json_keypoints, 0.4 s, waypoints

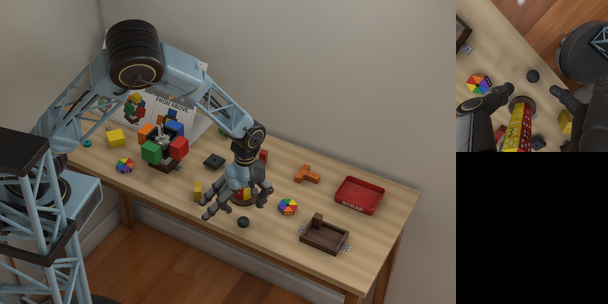R 330 -489 75, 0 0 -100, -53 85 0, 71, tips 0 -48 175, 30 120 161, 0 46 178, -30 118 163. Camera -988 -895 1475, 71 25 -66, 33 -94 0
{"arm": {"points": [330.4, -488.9, 195.0, 354.4, -527.4, 75.0, 306.5, -450.5, 74.9], "thumb": [0.0, -47.8, 175.5], "index": [30.3, 120.1, 161.1], "middle": [0.0, 46.1, 178.1], "ring": [-30.3, 117.9, 163.0]}}

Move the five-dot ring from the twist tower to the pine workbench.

{"arm": {"points": [412.6, -464.0, 278.2, 430.9, -507.9, 158.1, 395.5, -419.0, 158.3], "thumb": [0.0, -51.5, 175.6], "index": [30.3, 123.0, 158.1], "middle": [0.0, 48.6, 178.3], "ring": [-30.3, 124.9, 157.0]}}
